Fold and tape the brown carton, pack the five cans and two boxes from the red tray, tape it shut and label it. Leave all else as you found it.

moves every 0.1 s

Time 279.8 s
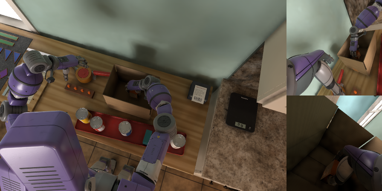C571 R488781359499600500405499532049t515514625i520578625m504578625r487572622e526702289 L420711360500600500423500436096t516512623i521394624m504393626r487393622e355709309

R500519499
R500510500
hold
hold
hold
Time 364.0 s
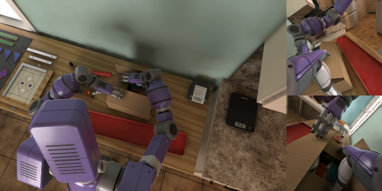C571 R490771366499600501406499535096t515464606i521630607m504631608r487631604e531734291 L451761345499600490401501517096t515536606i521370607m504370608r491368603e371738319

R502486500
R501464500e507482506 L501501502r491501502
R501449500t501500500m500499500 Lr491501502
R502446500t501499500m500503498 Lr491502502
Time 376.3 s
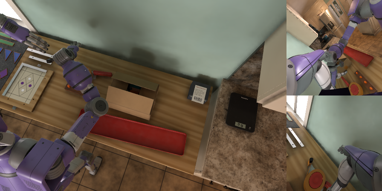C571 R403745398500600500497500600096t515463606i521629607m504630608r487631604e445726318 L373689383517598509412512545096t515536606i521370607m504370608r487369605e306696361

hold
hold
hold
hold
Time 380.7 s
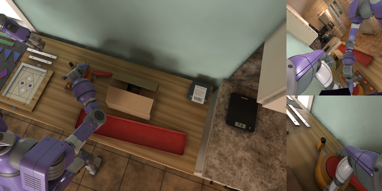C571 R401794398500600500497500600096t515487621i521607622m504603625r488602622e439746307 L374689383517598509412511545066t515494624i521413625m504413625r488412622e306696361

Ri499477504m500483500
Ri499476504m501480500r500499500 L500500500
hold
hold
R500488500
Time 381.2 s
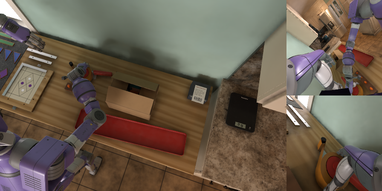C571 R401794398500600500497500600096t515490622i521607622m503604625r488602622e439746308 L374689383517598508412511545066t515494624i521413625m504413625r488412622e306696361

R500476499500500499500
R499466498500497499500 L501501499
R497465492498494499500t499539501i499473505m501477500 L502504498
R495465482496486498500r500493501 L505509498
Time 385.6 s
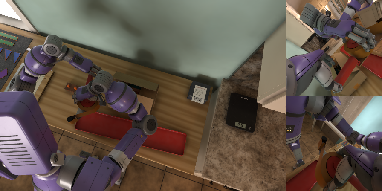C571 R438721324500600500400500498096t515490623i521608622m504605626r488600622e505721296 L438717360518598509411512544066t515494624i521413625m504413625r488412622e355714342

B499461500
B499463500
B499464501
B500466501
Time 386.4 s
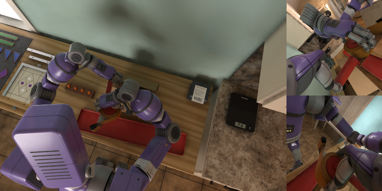C571 R464721315500600500400500497096t514490623i522607622m504605626r488600622e531721287 L464717351518598509411512544066t515494624i521413625m504413625r488412622e382714332

B500480501
B500484501
B500487500
B500491500
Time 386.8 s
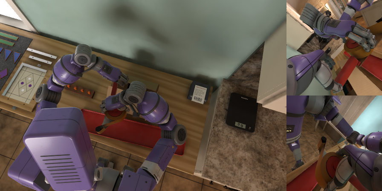C571 R470721313500600500400500497096t514488623i522607622m504605626r488600622e538721285 L470717349518598509411512544066t515494624i521413625m504413625r488412622e389714330

Rt499536501i498470505r502494501 B500495500
hold
hold
L498515500499500501500
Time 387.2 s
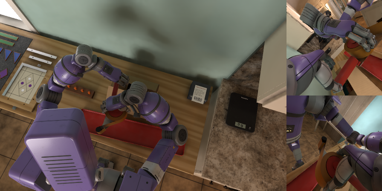C571 R470721313500600500400500497096t516489623i522608622m504606626r488601622e539721284 L470718349518598509411512544066t515494624i521413625m504413625r488412622e390714330

L498529500498500502500
L498534500497500502500
Rt497535501i498469505 L497531500498500502500
L498526500
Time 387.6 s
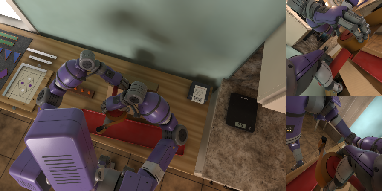C571 R471721313500600500400500497096t516490623i522608622m504605626r488600622e539721284 L469731349514599505411511544066t515494624i521413625m504413625r488412622e388721327

L499522499
L500519499500500500500
L500517499
L500510500
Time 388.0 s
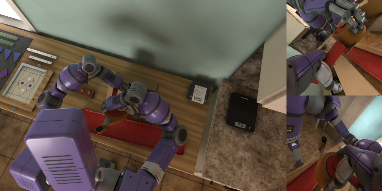C571 R471721313500600500400500497096t516488623i521608622m504605626r488600622e539721284 L469739349514599505411511544066t515494624i521413625m504413625r488412622e386725326

hold
hold
L500500500
Lt509493500i500507500m500507500r500507500
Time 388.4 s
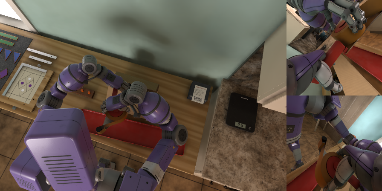C571 R471721313500600499400500497096t516490623i521608622m504605626r488600622e539721284 L469739349514599505411511543065t515493624i521413625m504413625r488412622e386725325

Lt520478500i501514501m500512502r499514501
Lt519472499i502515500m499514500r498517499
Lt514461489i502519497m500518495r499518496
Lt505459480i501518496m501518494r501518495
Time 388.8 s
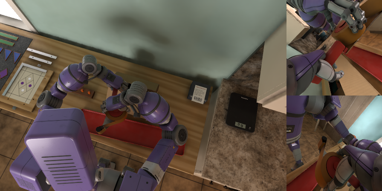C571 R471721313500600499400500497096t516489623i521608622m504605626r488600622e539721284 L469739349514599505411511544008t537457619i523434624m504433623r486434619e386725325

Lt500461476i500518495m501517493r502517494
Lt497469473i498517493m501516491r502516492
Lt496478477i498516491m501515490r502515491
Rt496537501m501475500r502495501 Lt493479471i497516491m500514489r502514490
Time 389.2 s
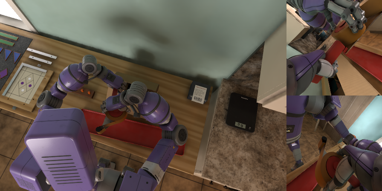C571 R471721313500600500400500497096t516488623i521608622m504605626r488600622e539721284 L469739349514599505411511543000t537430601i522451617m506454612r489454610e386725325

Lt493480473i497515490m500512488r502513489
Lt493481475i497513491m498511488r502512488
Li498511492m501510487r501510488
Lt495481474i499509494m501509486r501509487
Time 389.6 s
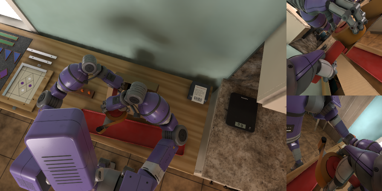C571 R471722313500600500400500498096t516490623i521608622m504605626r488600623e539721284 L469739349514599504410511543000t533430601i520455613m505468596r491469594e386725325

R500499500t497526502i498477505m501482501r502496501
Rt499509502i499492503m500494501r501499500
Rt500501500i500501500m501500500r500501500
Rt499500500m500501499r500501500
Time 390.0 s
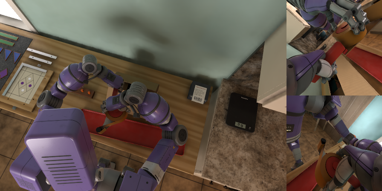C571 R471722313501600500400501498096t518489623i522610622m504607626r487602622e539721284 L469739349514599504410510543000t532428598i520455613m506472588r491473588e386725325

Rt499499500i500500499m500501499r500501500 Lt501483476m500500493r501503489
Rt499498500i500502498m500502498r500502500
Rt500496499i500507496m500506497r500506498 Lt501483477m500499494
Rt499487493i500513491m500511493r500511495 Lm500498494r500501498
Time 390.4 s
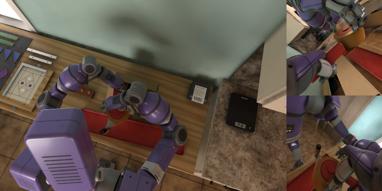C571 R471721313500600500400500497096t516484622i522614619m504611623r487606621e539721284 L469740349514599507411510544000t533427597i520455613m506472581r492476578e386726325

Rt499489494i499511493m500508495r500510495 Lm500498495r500501498
Rt499493496i499506497m500504498r500508495 Lm500498495r500501496
Rt499499499i500500501
Rt500502500i500497502 Lt502483477m499498495
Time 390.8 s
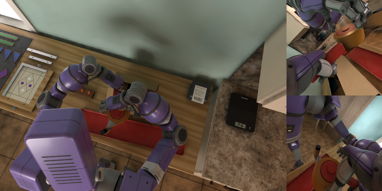C571 R471721313500600500400500497096t515476617i521622614m504617619r487616616e539721284 L469740349514599507411510544000t533427597i520455613m506470577r492477575e386725325

Ri500496502r500501500 Lm499498494
Ri500496503r500501500
Ri500496503 Lm500498494
Lt501484479
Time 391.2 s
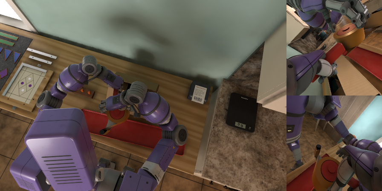C571 R471721313500600500400500497096t515478617i521617618m504617620r487617616e539721284 L469740349514599507411510544000t534426596i520456613m505468575r492477575e386725325

hold
hold
R500481499500501500500e506478503 L500498502
R501465498500503499500e508466506 L499497506500500498500
R505473495502510498500 L495492520506500492500
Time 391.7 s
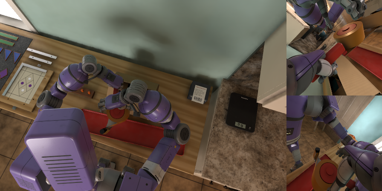C571 R471714313500600500400500499096t515478617i521616618m504617620r487617616e541713286 L469739350515599508411510544000t534426596i520456613m505468575r492477575e386725325

R509496492502517497500 L491488535511499487500
R513508492503521497500 L487481543515498485500
R516512494503521498500 L486477542515498486500
R517515497504521498500 L484474539516498486500
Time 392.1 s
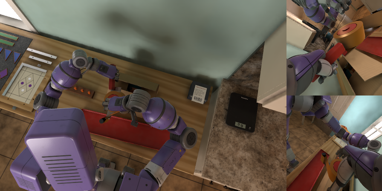C571 R475715310505600503403504523096t515478617i521616618m504617620r487617616e548713279 L466734365531591526412517545000t534426596i520456612m505468575r492477575e381726324

R517516500504521499500 L483471536516498487500
R518517504504521500500 L481469534517497487500
R519518507505521501500 L481466531517496488500e489495497
R519521510505521501500 L481463528517495488500e488495497
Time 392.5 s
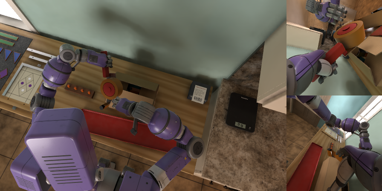C571 R483721311507600507414502551096t515478617i521616618m504617620r487617616e556716270 L459721381546574549415522548000t534426595i520457612m505468575r492477575e377725323

R517523514506521502500 L482459523518495489500
R514525519506521503500e503523482 L483457517518494489500
R512525522507521503500e499524485 L485454511518493490500
R508526527507520504500 L487454504518492490500t503484478
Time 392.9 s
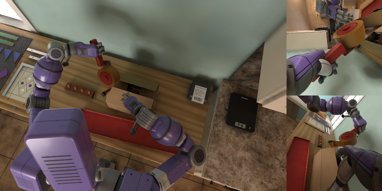C571 R490732319506599514437493577096t515478617i521616618m504617620r487617616e558724262 L451700391551546573414522547000t534426595i520457612m505468575r492476575e373723321

R505528531508520505500 L490453498518492491500
R500528535509519505500 L495453490517492492500
R495528538509518505500 L498452484517491492500
R491527539508517505500 L502455478515491492500t501484480
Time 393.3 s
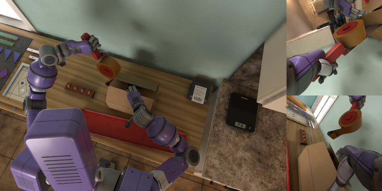C571 R490744334504597524462480590096t515478617i521616618m504617620r487617616e553735261 L449680389545518587411520542000t536426594i520457612m505468575r492476575e369723320

R488525538508515505500 L504459476514492493500
R491516525506509504500 L504473483508495496500
R496506509 L502490493502499498500
hold
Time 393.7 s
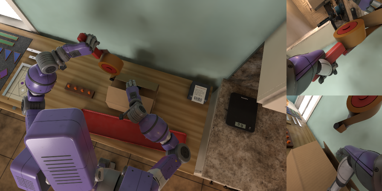C571 R487751345503595531476471593096t515478617i521616618m504617620r487617616e546742263 L450668382539503592409519538000t535426595i520457612m505468575r492476576e368722320

hold
L499500500498500499500
hold
Rt505503502i500502499 L500500500
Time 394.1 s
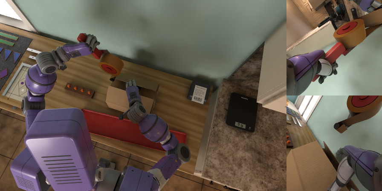C571 R487751345503595531476471593096t515478617i521616618m504617620r487617616e545742263 L449668382539504592410520538000t535426595i520457612m505468575r492476576e368723320

Rt530521505i502509495m500506499r500502499
Rt556552497i503516490m500515496r499510496
Rt557581477i504520486m500530487r497517491
Rt524595458i504518484m501528485r496519488
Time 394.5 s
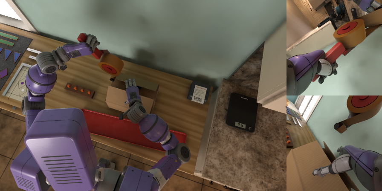C571 R487751345503595531476471593093t572525615i524632608m504634615r486627612e545742263 L450668382539504592410520538000t535426595i520457612m505468575r492476576e368723320

Rt486578460i503511488m501517489r496516488
Ri501505495r498511491
Rt480518492i501502498m500503497
Rt490506498r500502497
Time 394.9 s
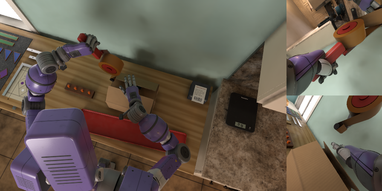C571 R487751345503595531476471593031t560601575i527644597m505652604r482644598e545742263 L450668382539504592410520538000t535426595i520457612m505468575r492476576e368723320

R501508501497500499500i500501498 L505500498498499499500
R502522503492500498500i500502497 L515502495498497499500
R502528502491500498500 L522503493499496500500
R500523498 L525502492500497502500
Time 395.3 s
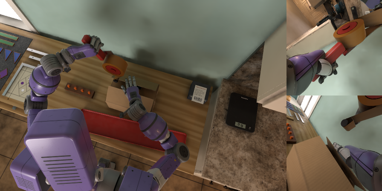C571 R488758345505597523475479595029t556604575i527641600m505653602r483645597e544743264 L455669381536504593408519535000t535426595i520457612m505468575r492476576e372723321

R498516495500500500500 L525501491501499503500
R498515494503500501500i500502497 L525501490501500503500
R498516496504500501500 L526501491500500504500
R499517497503500500500i501502497 L528501491500500504500
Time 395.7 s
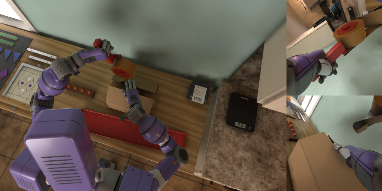C571 R487764343504597525476476594028t555604575i526642599m505653602r483645597e544746259 L465670377535504594407513534000t535426595i520457612m505468575r492476576e379722324

R499520498503500500500i501502496 L530502490501501504500
R500524500504500501500i501503496 L533503489501501504500
R500525501504500501500i501502496 L534502488501500505500
R500528500504500500500i501502496e498509486 L536502488501500505500
